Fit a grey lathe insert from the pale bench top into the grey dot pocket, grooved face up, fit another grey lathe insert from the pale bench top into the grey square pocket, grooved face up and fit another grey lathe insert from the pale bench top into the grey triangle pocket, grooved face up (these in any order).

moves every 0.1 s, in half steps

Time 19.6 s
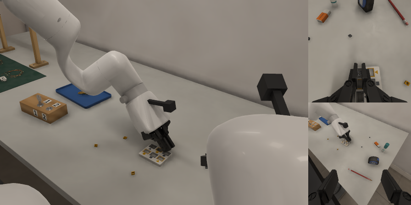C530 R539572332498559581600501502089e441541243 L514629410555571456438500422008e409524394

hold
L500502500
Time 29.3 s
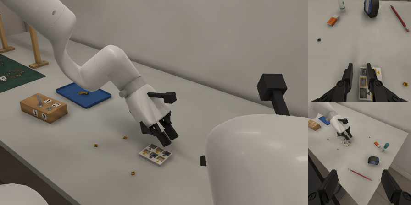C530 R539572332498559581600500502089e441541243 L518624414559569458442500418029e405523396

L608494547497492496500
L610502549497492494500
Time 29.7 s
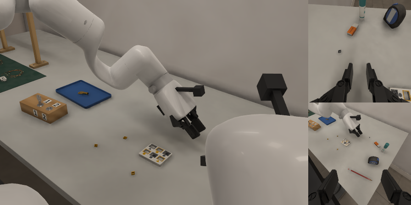C530 R538572332498559581600500502089e441541243 L539624424563567460446500416029e419534401

L595518543497492494500e563574517
L580516535497494494500
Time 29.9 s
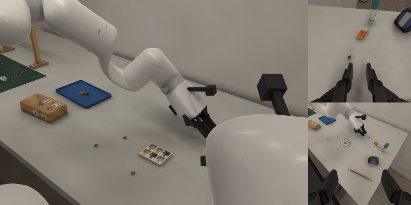C530 R539572332498559581600500502089e441541243 L548626427564565460448500415029e426541402

L558514526497494496500
L539512521
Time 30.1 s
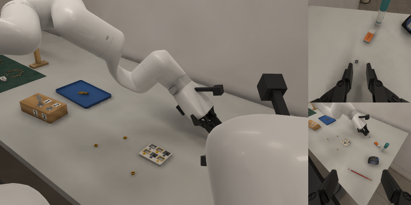C530 R539572332498559581600500502089e441541243 L553627430565565461449499414029e429547404

L519508507
L508504503
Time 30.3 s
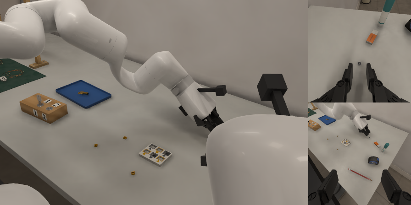C530 R539572332498559581600501502089e441541243 L555628431566565461450499414029e431550405

hold
hold
hold
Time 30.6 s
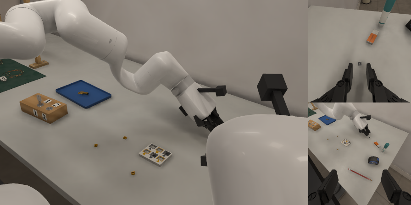C530 R539572332498559581600501502089e441541243 L555628431566564461450500414029e431550405

L511506492500500498489
L522514487
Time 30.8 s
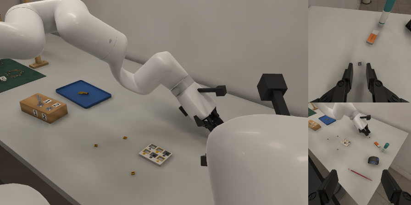C530 R539572332498559581600501502089e441541243 L555628431566564462450500413025e431550405

L528524482
L526526484
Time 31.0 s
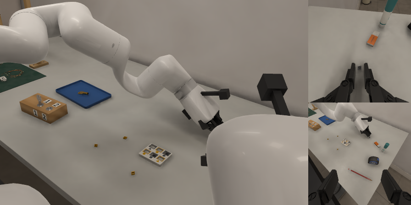C530 R539572332498559581600501502089e441541243 L558631429566564461450500414018e433553405

L517520491
L509514493
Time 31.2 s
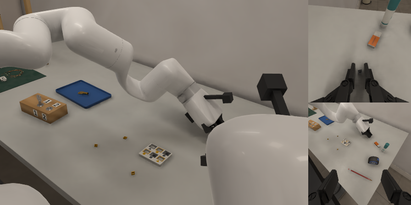C530 R539572332498559581600501502089e441541243 L560633428566564461450500414018e434556405

L502506500
hold
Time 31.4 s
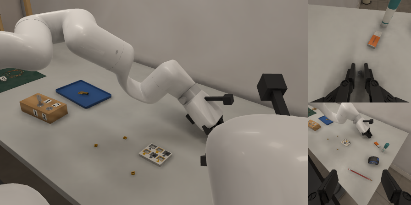C530 R539572332498559581600501502089e441541243 L560633427567564461450500414018e434557405

hold
hold
L500502500500500500491
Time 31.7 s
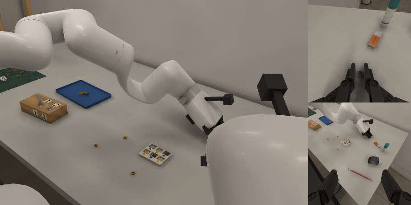C530 R539572332498559581600501502089e441541243 L560634427567564461450500414018e434557405

hold
hold
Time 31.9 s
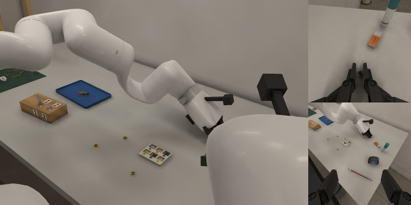C530 R539572332498559581600501502089e441541243 L560634427567564461450500414009e434557405

hold
L500502500502500500497
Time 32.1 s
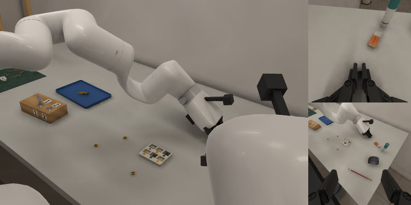C530 R539572332498559581600501502089e441541243 L560634427567564461450500414009e434557405

hold
L500502500500500500497
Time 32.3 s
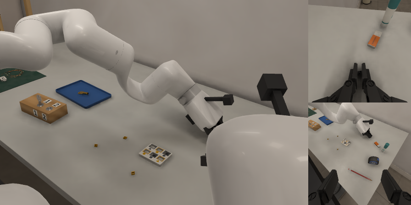C530 R539572332498559581600501502089e441541243 L560634427567564462450501414008e434556405

hold
hold
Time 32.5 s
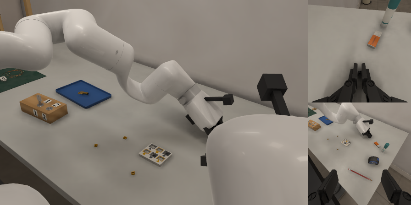C530 R539572332498559581600501502089e441541243 L560634427567564461450500414008e434556405

L494492501
L488480498
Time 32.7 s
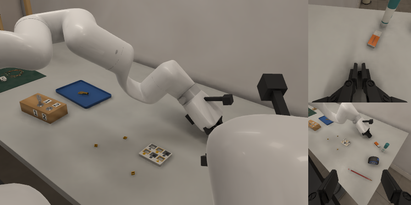C530 R539572332498559581600501502089e441541243 L560633427566564461450500414008e434556405

L469466496500502500500
L452460489500506500500
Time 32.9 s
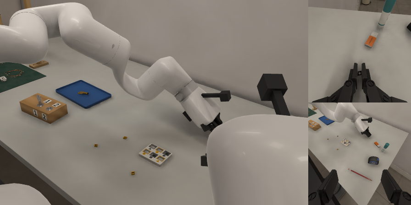C530 R539572332498559581600501502089e441541243 L557629427566564461449500414008e432552404

L425466487
L407474485500506500500
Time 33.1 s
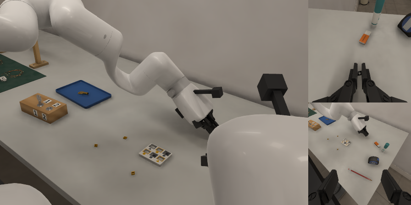C530 R539572332498559581600501502089e441541243 L549626425566564460448500415008e428545404

L394480483500506500500
L392488483500508502500e439430485
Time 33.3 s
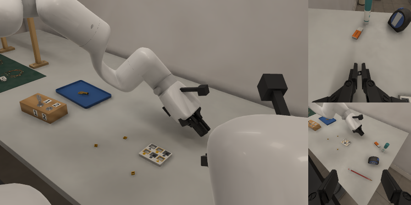C530 R539572332498559581600501502089e441541243 L539624424566563459446501416008e422537403

L392496481500508502500
L392500479500508502500
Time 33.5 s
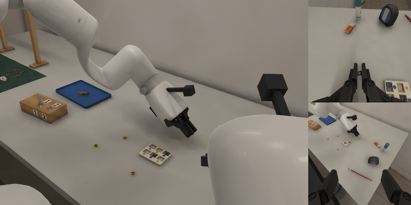C530 R539572332498559581600501502089e441541243 L528624422564564457444501417008e416531401

L392508483500508502500
L394514483498508502500
